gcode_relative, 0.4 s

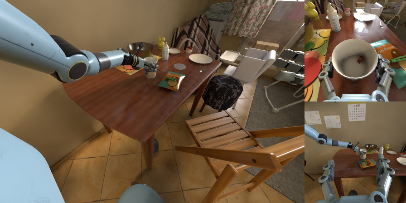R 551 -26 293, 1 100 1, 100 -1 0, 104. L 661 505 76, 86 -16 -49, -18 -98 0, 102. Camera 135 53 424, 54 46 -71, 65 -76 0

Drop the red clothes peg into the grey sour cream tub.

T1 G91 G1 X0.0 Y0.1 Z0.0
T2 G91 G1 X-10.3 Y2.8 Z6.1 A0.0 B0.0 C0.0 S103.2
